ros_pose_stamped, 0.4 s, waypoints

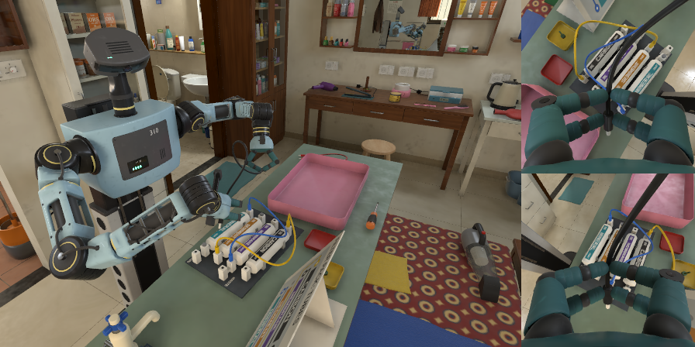R 425 6 245, -29 64 -71, 91 40 0, 0, tips 19 -7 109, 19 9 110, -19 11 109, -19 -12 109. L 391 256 239, 29 -40 -87, -81 -59 0, 1, tips 19 10 109, 19 -8 107, -19 -12 108, -19 13 108. Base. Camera 914 -516 764, -49 72 -49, 83 56 -1
right_pose: {position: {x: 0.4251, y: 0.0059, z: 0.2453}, orientation: {x: -0.505, y: -0.774, z: -0.208, w: 0.320}}
right_gripper: {position: 0.0000}
right_thumb: {thumb_x: 0.0186, thumb_y: -0.0069, thumb_z: 0.1095}
right_index: {index_x: 0.0186, index_y: 0.0088, index_z: 0.1100}
right_middle: {middle_x: -0.0186, middle_y: 0.0108, middle_z: 0.1091}
right_ring: {ring_x: -0.0186, ring_y: -0.0119, ring_z: 0.1087}
left_pose: {position: {x: 0.3905, y: 0.2564, z: 0.2391}, orientation: {x: 0.862, y: -0.437, z: 0.229, w: 0.117}}
left_gripper: {position: 0.0011}
left_thumb: {thumb_x: 0.0186, thumb_y: 0.0097, thumb_z: 0.1091}
left_index: {index_x: 0.0186, index_y: -0.0075, index_z: 0.1069}
left_middle: {middle_x: -0.0186, middle_y: -0.0115, middle_z: 0.1081}
left_ring: {ring_x: -0.0186, ring_y: 0.0125, ring_z: 0.1082}
base: {forward: 0.0000, left: 0.0000, turn_left: 0.000}

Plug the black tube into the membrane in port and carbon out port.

right_pose: {position: {x: 0.4270, y: 0.0065, z: 0.2430}, orientation: {x: -0.505, y: -0.767, z: -0.217, w: 0.331}}
right_thumb: {thumb_x: 0.0186, thumb_y: 0.0002, thumb_z: 0.1037}
right_index: {index_x: 0.0186, index_y: -0.0021, index_z: 0.1018}
right_middle: {middle_x: -0.0186, middle_y: 0.0012, middle_z: 0.1021}
right_ring: {ring_x: -0.0186, ring_y: -0.0022, ring_z: 0.1020}
left_pose: {position: {x: 0.3922, y: 0.2556, z: 0.2375}, orientation: {x: 0.858, y: -0.435, z: 0.244, w: 0.124}}
left_gripper: {position: 0.0000}
left_thumb: {thumb_x: 0.0186, thumb_y: 0.0041, thumb_z: 0.1050}
left_index: {index_x: 0.0186, index_y: -0.0002, index_z: 0.1020}
left_middle: {middle_x: -0.0186, middle_y: -0.0036, middle_z: 0.1028}
left_ring: {ring_x: -0.0186, ring_y: 0.0036, ring_z: 0.1023}
base: {forward: 0.0001, left: -0.0002, turn_left: 0.000}
